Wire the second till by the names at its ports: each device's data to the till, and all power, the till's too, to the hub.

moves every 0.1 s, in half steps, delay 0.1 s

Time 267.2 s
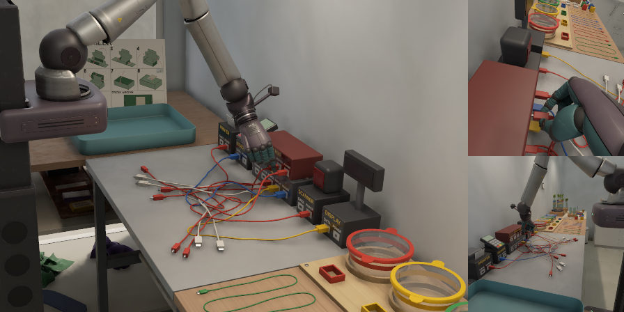C521 R531673692537592512520505402000t510538623i516558626m507545563r490543556l478542551e462549701

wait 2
R507498505t514526488i507469484
R501500498t511519493i504477490
Rt503507498i501492497
R503498499501498498500t499499500i500501500
R504498500t499497500i499503500
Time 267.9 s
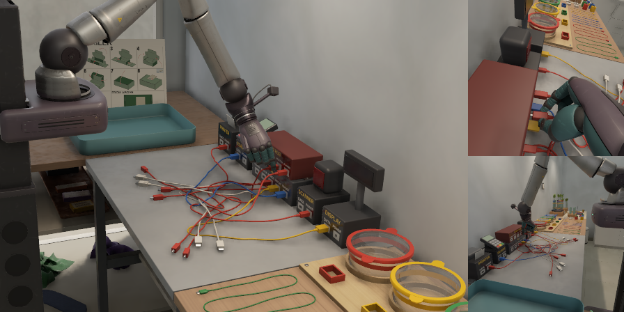C521 R530674692537592513521505402000t512537623i517558626m507545562r490543556l478542551e462549701

Rt500495500i499504500
Rt503493500i499505499m500499505r500498503l501498502
Rt504495501m500498507r500499503l500499503
Ri500502500m500497506r500498507l500499504
Rm500499505r500500504l500499503
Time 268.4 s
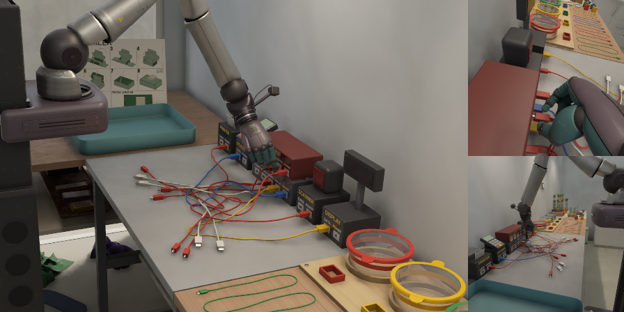C521 R531674692537592513521505402009t513530623i515564625m507544566r490542558l478541553e462549701

R495500496500498500500i500499500m499500505r500500504l501497504
R491502495498494499500m499501504r500500502l501498503
R484504492495486496500m500500502l501500504
R478506490494478493500t501501500i500498500m500501502r500499503
R475508488495476492500t501505499i500495499m500500501r500499502l500501501e468510554
